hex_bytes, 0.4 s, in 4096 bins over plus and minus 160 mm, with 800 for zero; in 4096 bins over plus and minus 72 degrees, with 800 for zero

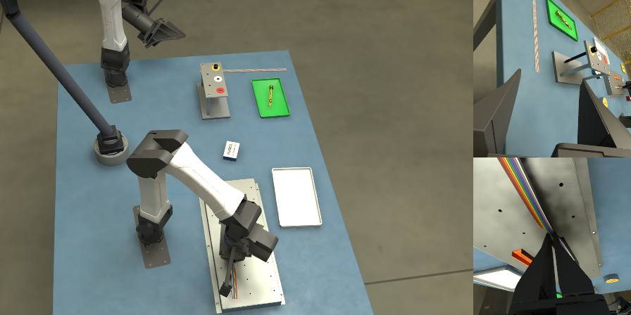R 79 1342 695, 1 94 35, -100 0 3, 5. L -101 1281 1489, 83 37 -42, -13 -61 -78, 75. Camera 1384, 5 79 61, 100 -7 0

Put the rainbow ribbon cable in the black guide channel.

8147F080380980C7FFA02800800800800800800000
